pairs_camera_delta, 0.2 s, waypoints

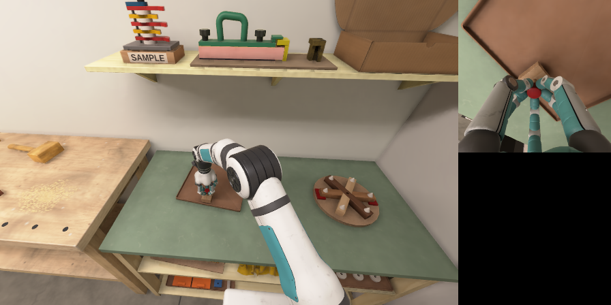R -113 192 939, 0 76 65, 97 16 -18, 22, tips 0 -18 147, 17 -5 147, 11 15 147, -12 17 147, -19 -6 147. Base. Camera 830, 0 -76 -65

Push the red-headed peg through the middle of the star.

position x=+0 y=+0 z=+0 rotation rx=+0.1 ry=-0.1 rz=+0.1 grip=+2 thumb thumb_x=+0 thumb_y=+32 thumb_z=-25 index index_x=-43 index_y=+13 index_z=-38 middle middle_x=-25 middle_y=-34 middle_z=-36 ring ring_x=+26 ring_y=-37 ring_z=-38 little little_x=+43 little_y=+13 little_z=-38 | base forward=+0 left=+1 turn_left=+0.0
